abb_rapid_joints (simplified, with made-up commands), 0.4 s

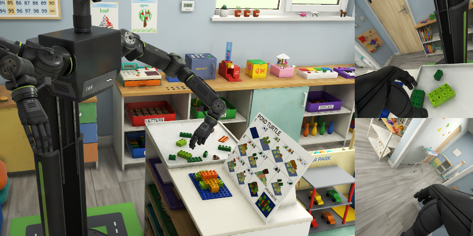R joints 56 139 -60 144 83 -44 46, 277 -441 422, -1 0 -100, 92 -39 -1, 81, tips 13 -10 103, 18 89 104, 3 90 105, -11 90 102, -24 88 86. L joints 36 61 -65 70 114 -76 -98, 365 374 86, -25 2 -97, 7 100 0, 46, tips 13 -10 105, 19 -68 105, 6 -69 105, -8 -34 55, -18 -33 50. Torso joints 837. Base. Camera 1013 -1094 910, -42 82 -40, 88 47 5
T_ROB_R: MoveAbsJ [55.6,139.1,-60.2,144.0,82.7,-43.8,46.3], v10, fine, tool0;
T_ROB_R: g_MoveTo 80.6;
T_ROB_R: Set_thumb [12.6,-10.4,103.3];
T_ROB_R: Set_index [17.7,89.0,104.3];
T_ROB_R: Set_middle [3.3,89.6,105.3];
T_ROB_R: Set_ring [-10.5,89.9,102.2];
T_ROB_R: Set_little [-23.6,87.9,85.7];
T_ROB_L: MoveAbsJ [35.6,61.3,-65.0,69.6,113.6,-75.7,-97.7], v10, fine, tool0;
T_ROB_L: g_MoveTo 46.3;
T_ROB_L: Set_thumb [12.5,-9.7,104.6];
T_ROB_L: Set_index [19.4,-68.1,105.4];
T_ROB_L: Set_middle [5.6,-68.9,105.1];
T_ROB_L: Set_ring [-8.0,-33.5,55.3];
T_ROB_L: Set_little [-17.6,-32.7,50.2];
Set_torso [837.1];
Set_base [0.0,0.0,0.0];

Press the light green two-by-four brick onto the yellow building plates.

T_ROB_R: MoveAbsJ [55.5,139.0,-60.2,143.9,82.5,-43.8,46.5], v10, fine, tool0;
T_ROB_R: Set_thumb [12.5,-10.3,103.3];
T_ROB_L: MoveAbsJ [33.2,65.1,-69.3,75.5,115.6,-71.6,-99.1], v150, fine, tool0;
T_ROB_L: Set_thumb [12.6,-9.7,104.7];
T_ROB_L: Set_index [19.4,-68.0,105.4];
T_ROB_L: Set_little [-17.8,-33.3,49.5];
